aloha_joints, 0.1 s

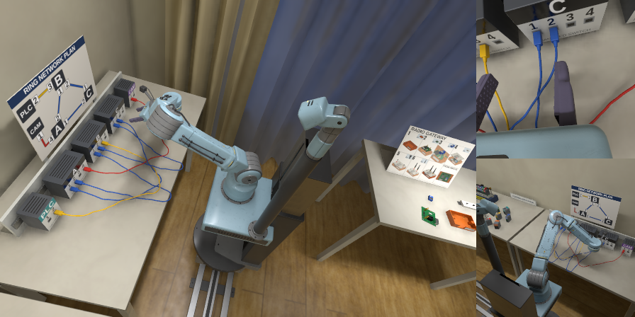R joints -18 55 -67 118 -30 -80 -93, 614 -208 164, 83 -1 -56, -2 -100 -1, 68. Torso joints 483. Base. Camera 195 690 1105, -8 -63 -77, -96 -15 22
[-0.312, 0.961, -1.176, 2.053, -0.523, -1.397, -1.615, 0.94, 0.483, 0.000, 0.000, 0.000]

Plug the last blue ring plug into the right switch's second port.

[-0.332, 0.910, -1.216, 2.105, -0.564, -1.415, -1.621, 1.00, 0.482, 0.000, 0.000, 0.000]
